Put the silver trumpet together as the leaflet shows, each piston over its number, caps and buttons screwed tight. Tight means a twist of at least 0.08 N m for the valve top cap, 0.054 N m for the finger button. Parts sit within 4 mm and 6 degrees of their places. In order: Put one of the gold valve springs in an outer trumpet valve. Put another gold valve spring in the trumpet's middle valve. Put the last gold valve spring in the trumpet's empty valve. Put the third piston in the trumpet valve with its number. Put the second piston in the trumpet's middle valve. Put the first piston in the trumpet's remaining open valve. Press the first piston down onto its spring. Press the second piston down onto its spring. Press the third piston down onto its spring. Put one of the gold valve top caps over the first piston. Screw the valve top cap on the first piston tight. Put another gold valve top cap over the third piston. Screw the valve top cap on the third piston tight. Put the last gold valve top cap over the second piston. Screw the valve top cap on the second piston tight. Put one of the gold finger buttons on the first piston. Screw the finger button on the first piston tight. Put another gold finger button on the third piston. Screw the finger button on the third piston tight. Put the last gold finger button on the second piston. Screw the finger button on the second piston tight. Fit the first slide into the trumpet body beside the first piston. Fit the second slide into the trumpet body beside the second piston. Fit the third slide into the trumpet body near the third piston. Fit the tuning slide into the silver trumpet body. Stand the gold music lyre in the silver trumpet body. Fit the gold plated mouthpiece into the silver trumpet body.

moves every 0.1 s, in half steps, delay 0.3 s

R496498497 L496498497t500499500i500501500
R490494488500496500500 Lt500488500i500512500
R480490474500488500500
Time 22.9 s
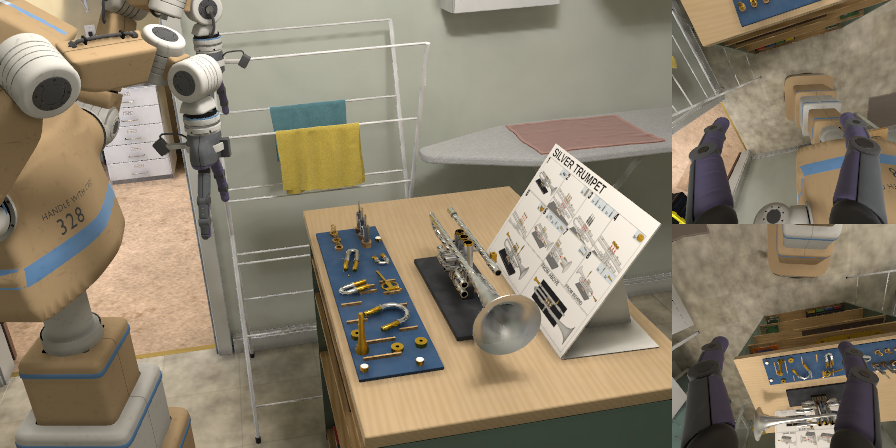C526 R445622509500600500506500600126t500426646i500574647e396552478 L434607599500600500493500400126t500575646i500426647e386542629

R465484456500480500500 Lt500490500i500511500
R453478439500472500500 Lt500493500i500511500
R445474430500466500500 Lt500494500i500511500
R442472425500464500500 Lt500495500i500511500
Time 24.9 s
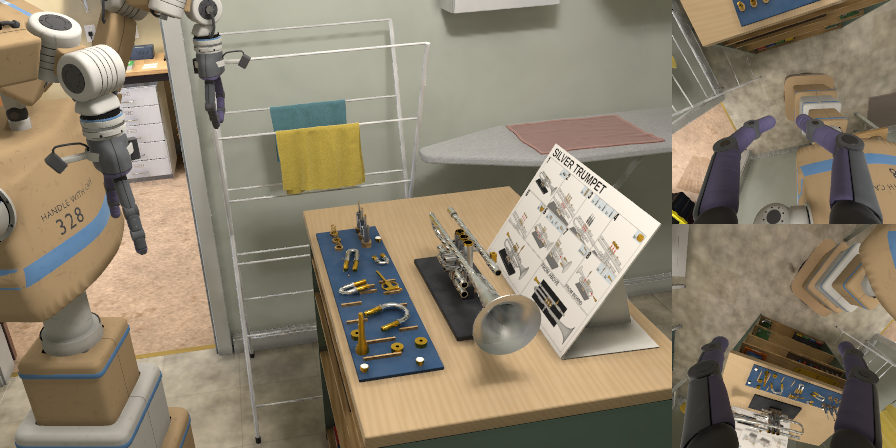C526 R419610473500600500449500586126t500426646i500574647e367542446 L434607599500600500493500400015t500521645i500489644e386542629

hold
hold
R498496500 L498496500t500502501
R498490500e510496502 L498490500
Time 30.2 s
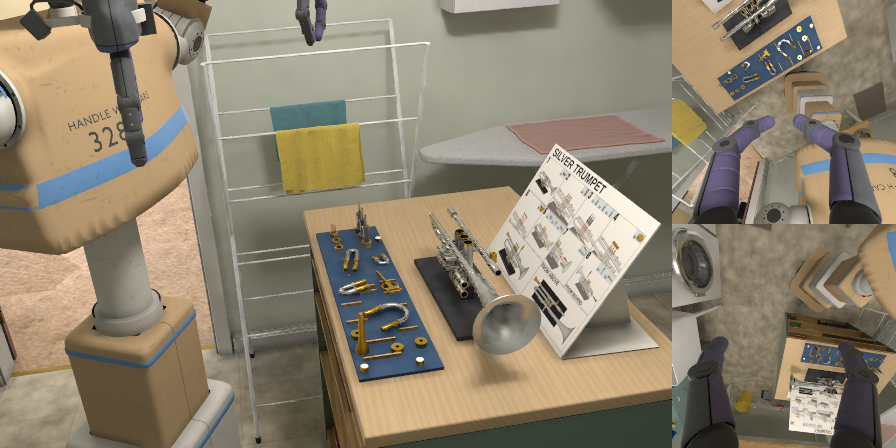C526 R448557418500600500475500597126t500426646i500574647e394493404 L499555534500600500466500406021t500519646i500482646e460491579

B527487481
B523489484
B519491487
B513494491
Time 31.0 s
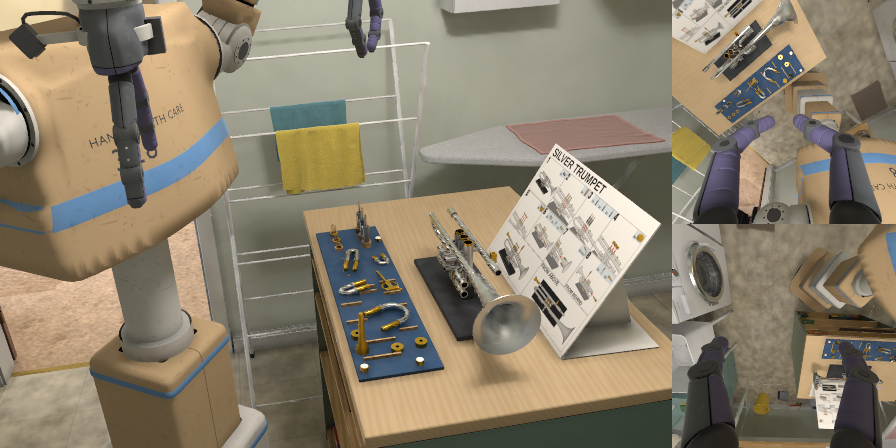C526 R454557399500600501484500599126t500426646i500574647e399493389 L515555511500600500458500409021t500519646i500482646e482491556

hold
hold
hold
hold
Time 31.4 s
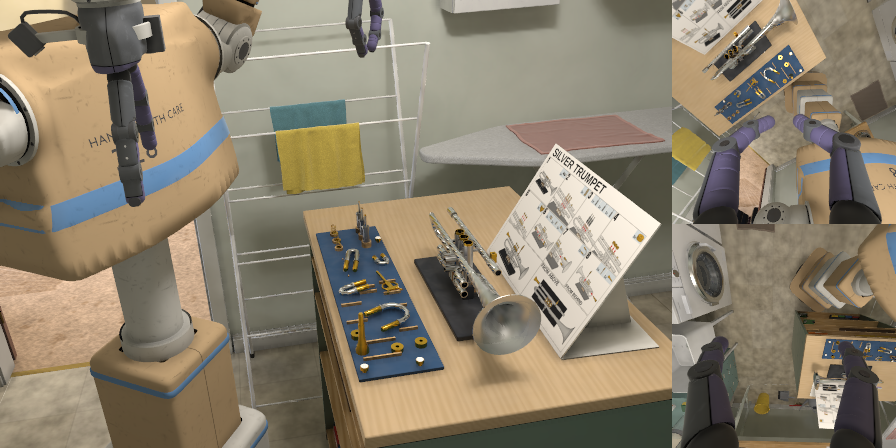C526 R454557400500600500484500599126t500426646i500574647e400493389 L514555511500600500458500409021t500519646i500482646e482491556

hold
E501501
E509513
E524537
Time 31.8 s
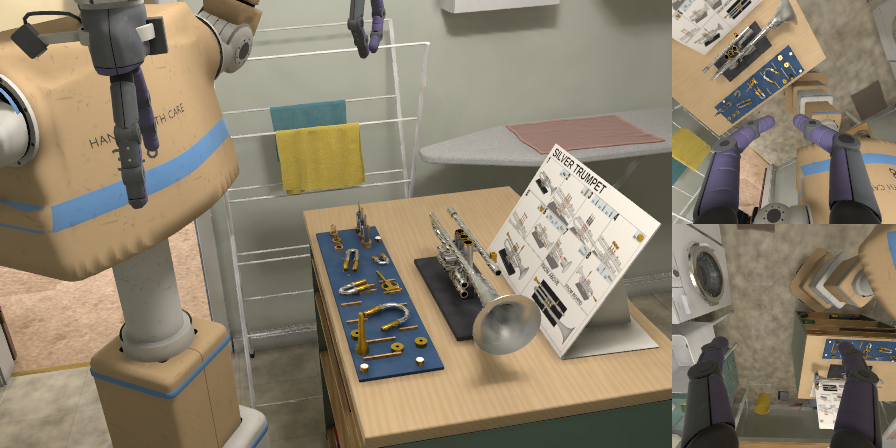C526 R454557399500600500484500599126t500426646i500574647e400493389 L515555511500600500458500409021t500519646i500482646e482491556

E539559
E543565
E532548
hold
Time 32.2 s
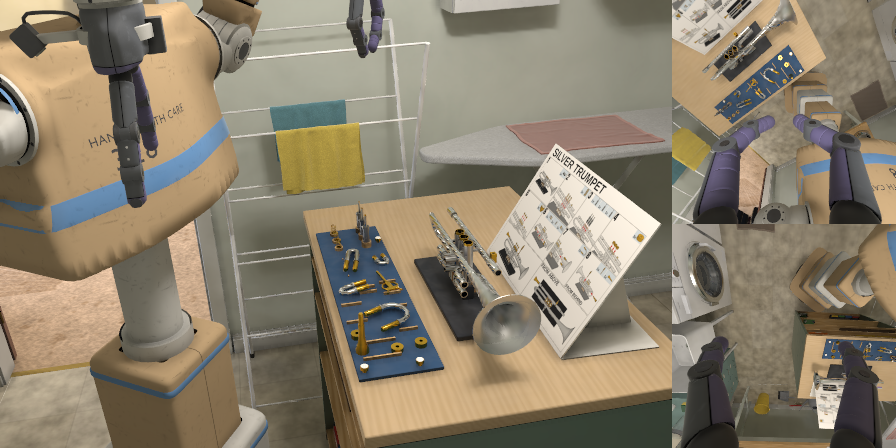C526 R454557399500600500484500599126t500426646i500574647e400493389 L515555511500600500458500409021t500519646i500482646e482491556

hold
hold
hold
hold
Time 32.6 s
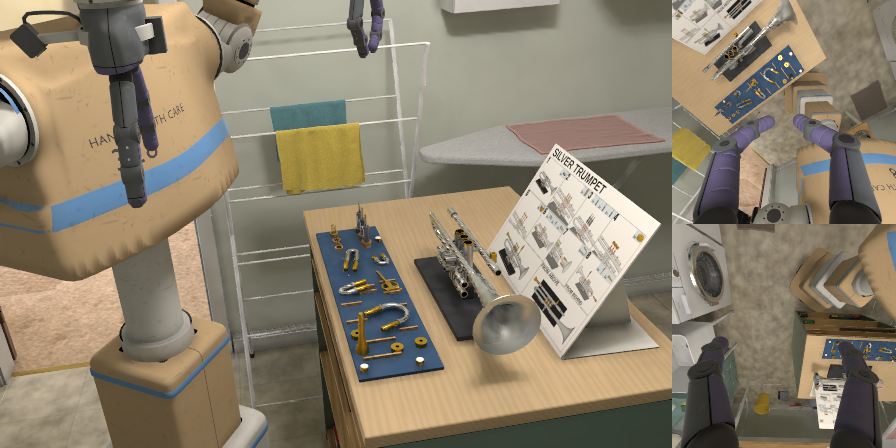C526 R454557399500600500484500599126t500426646i500574647e400493389 L515555511500600500458500409021t500519646i500482646e482491556

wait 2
L498502502
L500508500498498502500
L504518498498496506500
L506528496496494510500
L508540494494492512500
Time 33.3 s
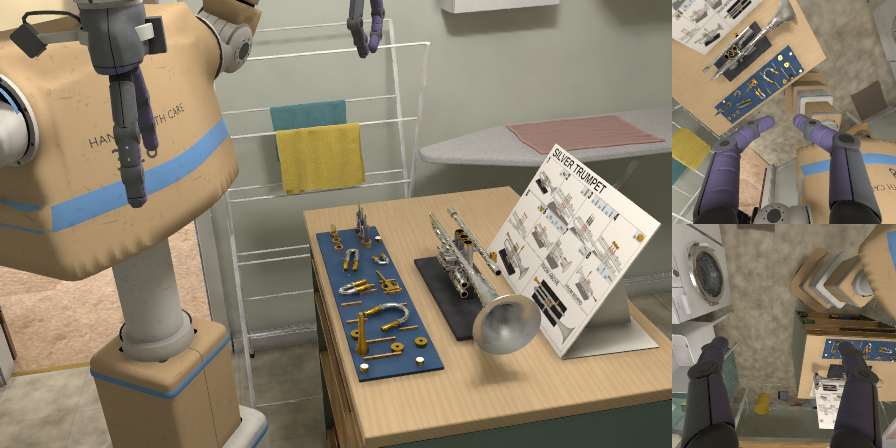C526 R454557399500600500484500599126t500426646i500574647e400493389 L515555511500600500458500409021t500519646i500482646e483492557

L510550494494488514500
L510562492492484518500
L508570492490480520500
L506578492488476522500
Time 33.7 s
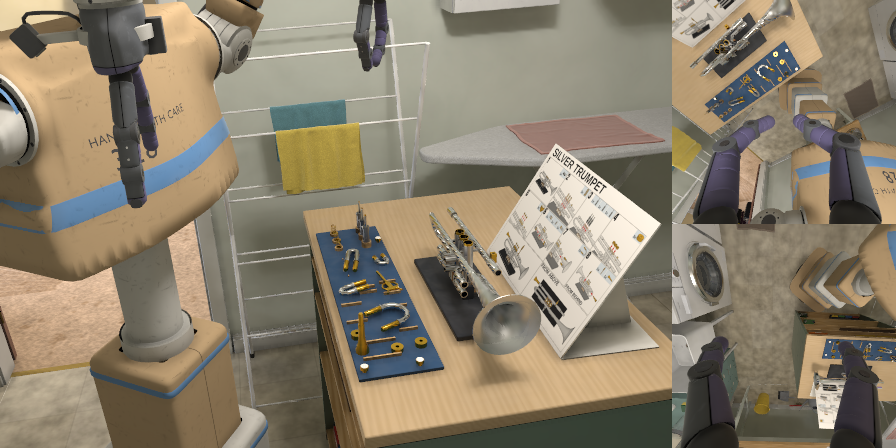C526 R454557399500600500484500599126t500426646i500574647e400493389 L516563509492600497463494407021t500519646i500482646e491497558

L502586492488472526500
L498592492489466530500e565592535
L494598494491458532500e559604541
L492600498491452532500e543606549
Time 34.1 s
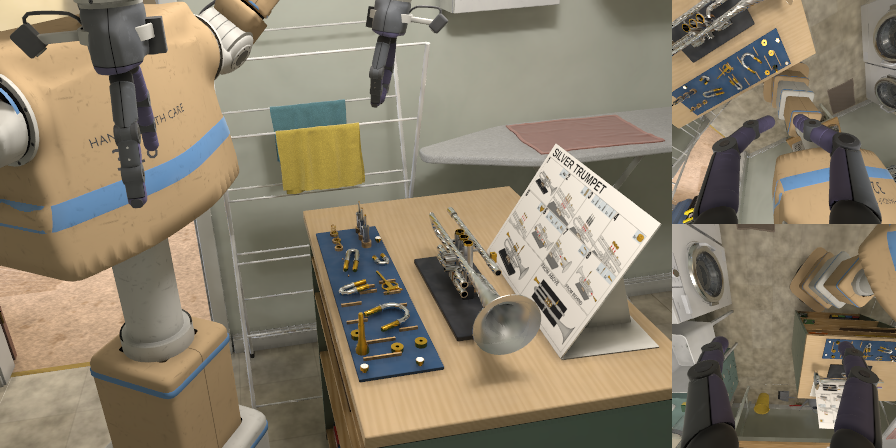C526 R454557399500600500484500599126t500426646i500574647e400493389 L518579507477596488480483404021t500519646i500482646e505511564

L488602504493446534500e529610558
L484600512497440536500e513608564
L484598520501434536500e497606566
L485598530505430538500e483602570
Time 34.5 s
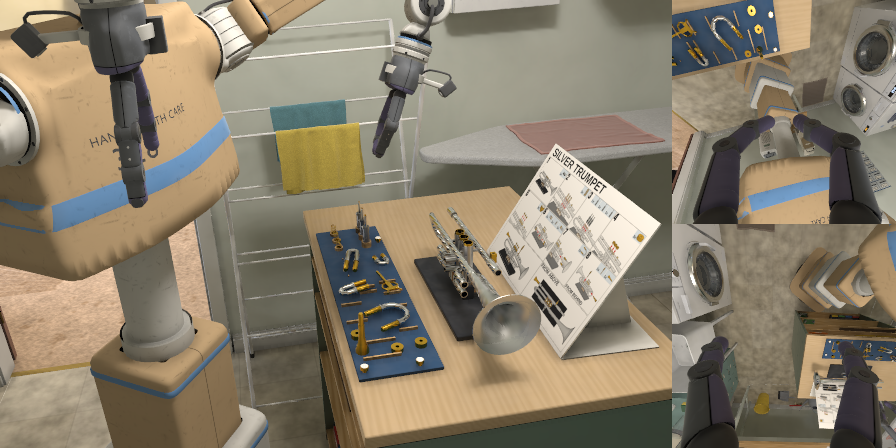C526 R455557399500600500484500599126t500426646i500574647e400493389 L517601505460587471517476404021t500519646i500482646e514534575

L485596540509426538500e467588573
L483596554515420538500e451574577
L483590568519420536500e437560577
L481588584523420534500e433540573
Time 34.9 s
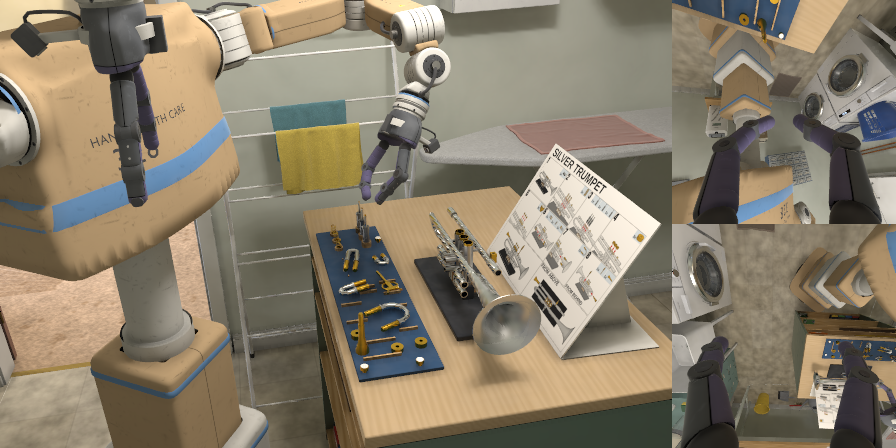C526 R455557400500600500484500599126t500426646i500574647e400493389 L514625511457575449572494431021t500519646i500482646e511555590

L482586598528422530500e431522565
L480578612532426525500e427502559
L474572626534432519500
L470562633538438513500
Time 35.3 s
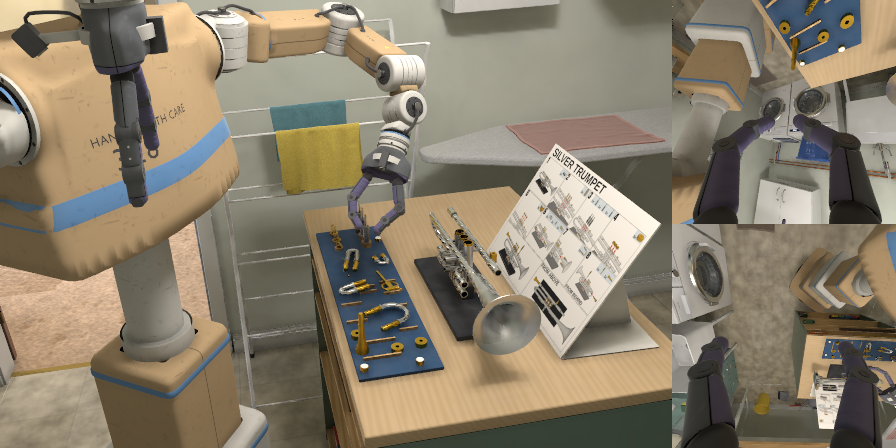C526 R454557400500600500484500599126t500426646i500574647e400493389 L512643526470574440595520476021t500519646i500482646e497564606

L468550637540444511500
Re504500500 L466536639540452507500e456460525
L468524635540458503500e464450517
L468512629540462503500e472454510
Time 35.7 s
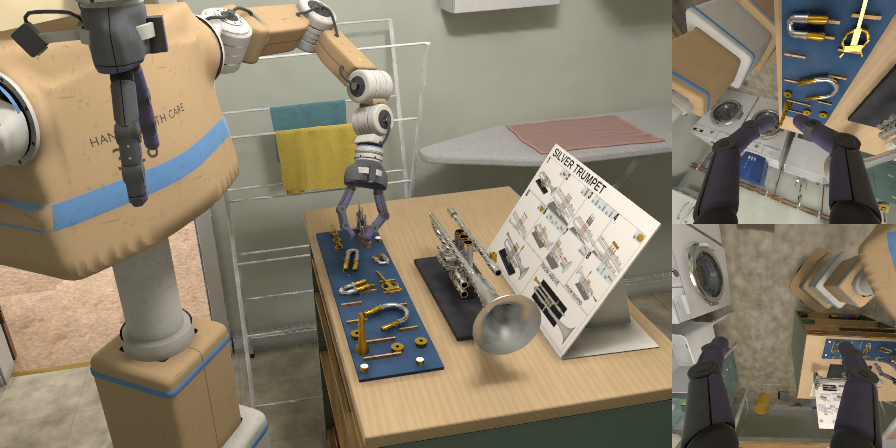C526 R454557400500600500484500599126t500426646i500574647e400493389 L506660558488588454587531537021t500519646i500482646e483559616

L472500614536468501500e478454506
L472492606534472499500e486454500
L478488590528478498500e490460498
L481484576524482498500e494468496
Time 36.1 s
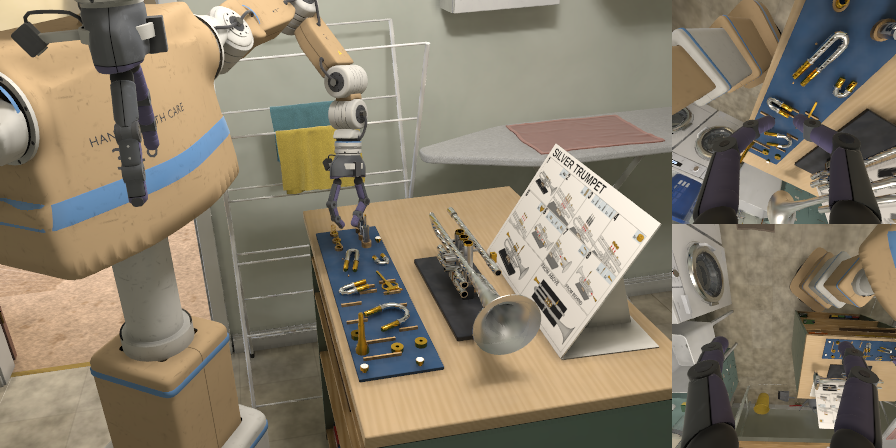C526 R455557400500600500484500599126t500426646i500574647e400493389 L501663587496597478571518568021t500519646i500482646e476549619

L485484558520488500500e498476496
L489486542516492500500e500482496
L492490524510494498500
L494494510
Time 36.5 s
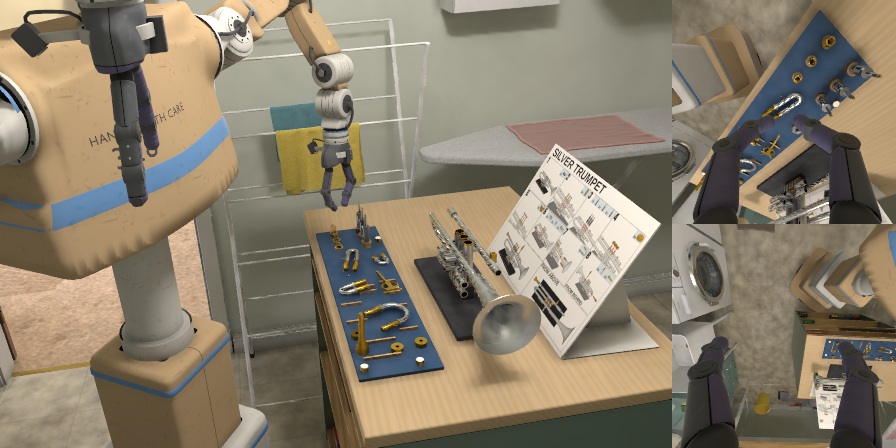C526 R454557400500600500484500599126t500426646i500574647e400493389 L497661603499600494562505578021t500519646i500482646e474541618

hold
hold
hold
hold
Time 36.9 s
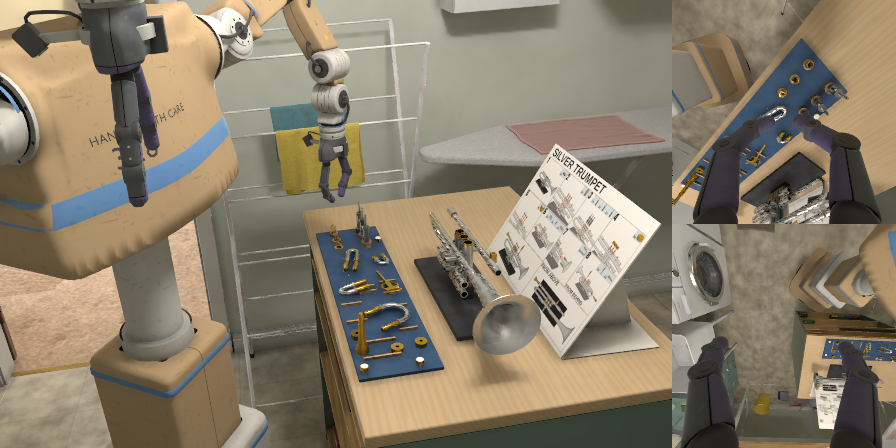C526 R455557400500600500484500599126t500426646i500574647e400493389 L496660608500600500559500581021t500519646i500482646e474539618

hold
L498496496
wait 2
L496498498
L496504498500494500500
L496514496500488500500
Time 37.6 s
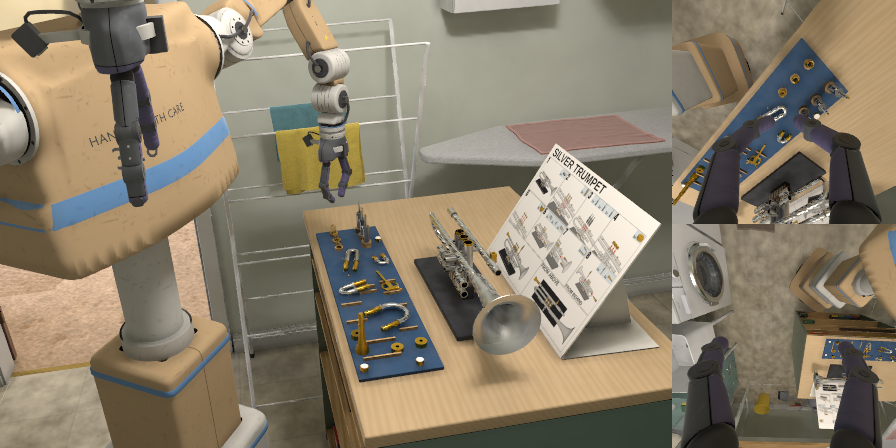C526 R455557400500600500484500599126t500426646i500574647e400493389 L497660607500600500559500581021t500519646i500482646e474540618

L496538496500484500500
L494560496500484502500
L494562498500486500500
L496556498502488500500
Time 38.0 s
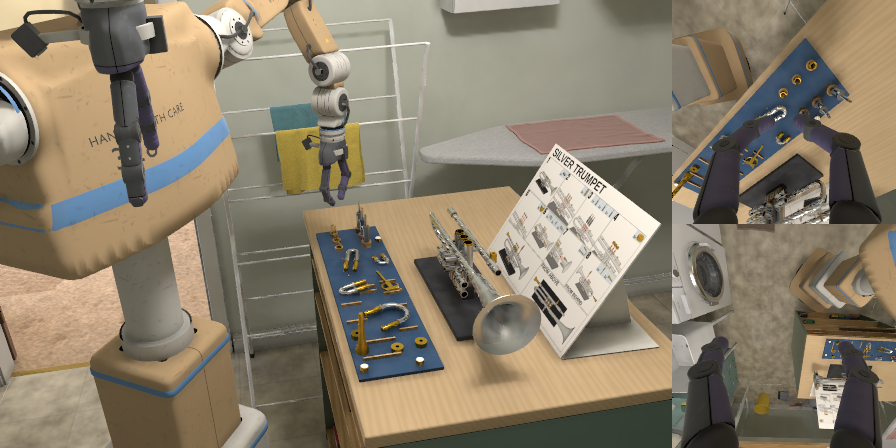C526 R454557400500600500484500599126t500426646i500574647e400493389 L496665607500600500553500585021t500519646i500482646e476544618

L496538498
L496520498500496500500
L496508498
L498502498
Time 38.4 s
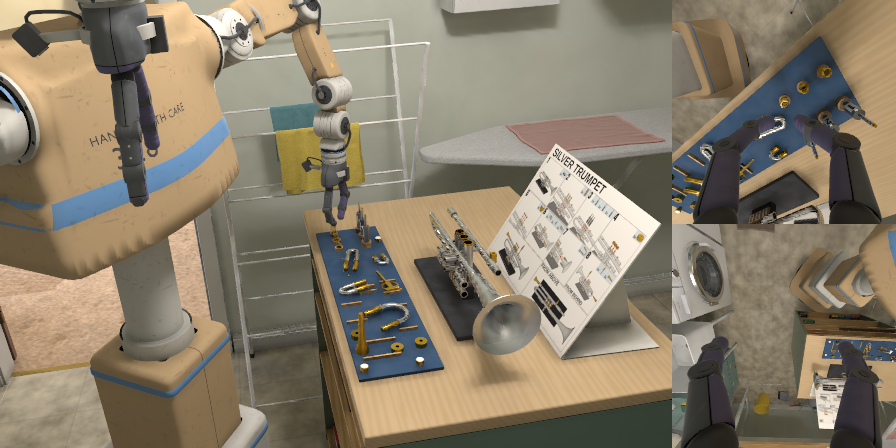C526 R455557400500600500484500599126t500426646i500574647e400493389 L496677607499600500545500589021t500519646i500482646e480554617

L498500498
hold
hold
hold
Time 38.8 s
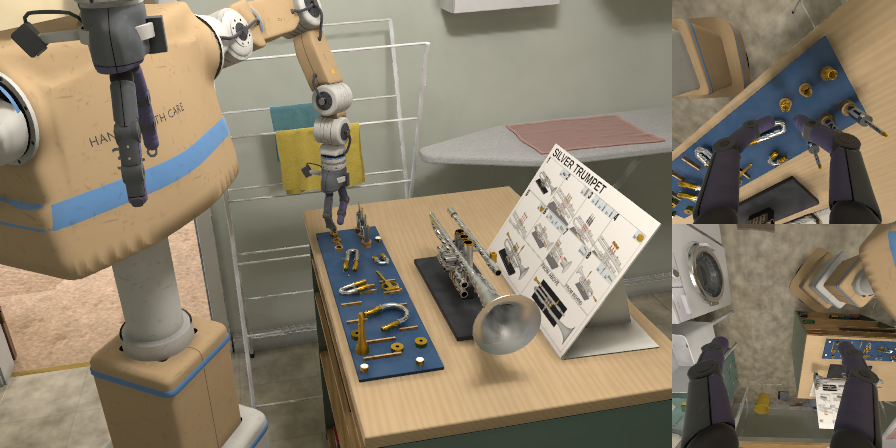C526 R454557400500600500484500599126t500426646i500574647e400493389 L496679606499600500545501590021t500519646i500482646e480556617

hold
L498512502502500498500
L498530502
L498538502
L498536500
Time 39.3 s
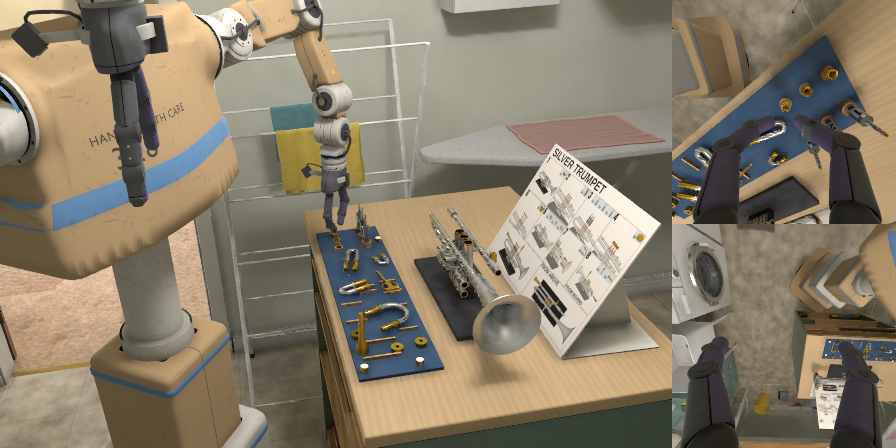C526 R454557400500600500484500599126t500426646i500574647e400493389 L496681607500600501545500589021t500519646i500482646e480557617

L496528500
L496520500t500495500i500504500
L498510500
L498504500t500495500i500504500
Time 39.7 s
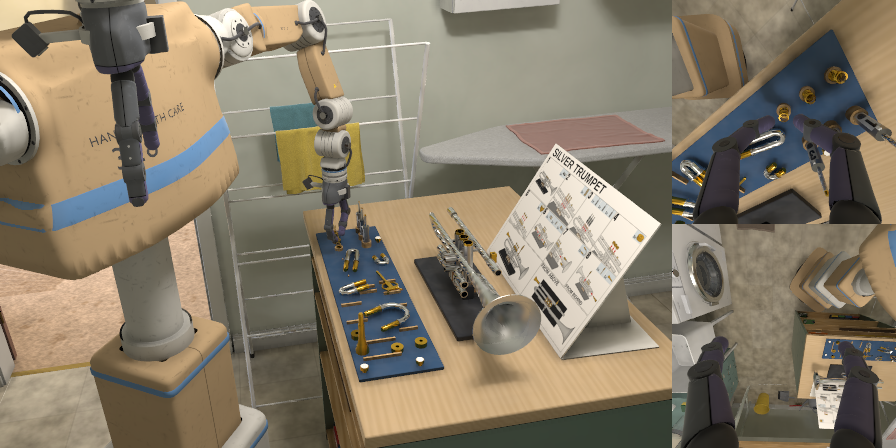C526 R455557400500600500484500599126t500426646i500574647e400493389 L496688607500600500545500589021t500519646i500482646e482564616

Lt500499500i500501500
Lt500494497i500510496
Lt500487494i500520491
Lt500483492i500525487
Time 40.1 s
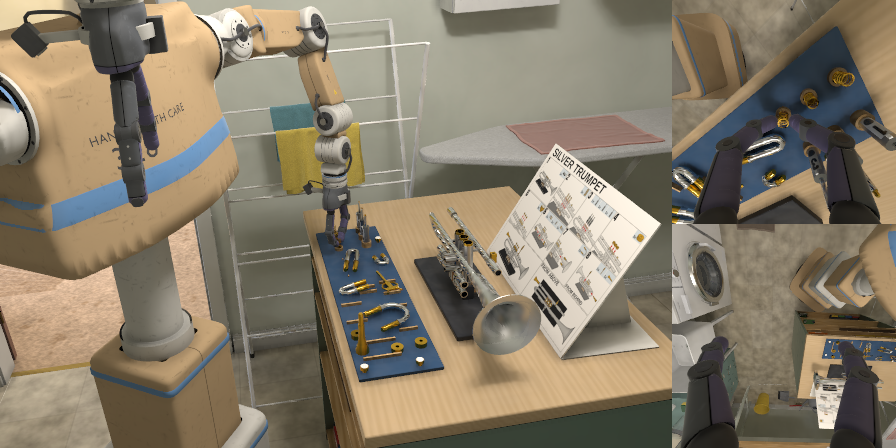C526 R454557400500600500484500599126t500426646i500574647e400493389 L496690607500600501545500589012t500514646i500485646e482566615

L498494498t500485493i500522489
L498482498t500487494i500519491
L502466496t500489495i500517493
L516452484500502500500t500490496i500515494
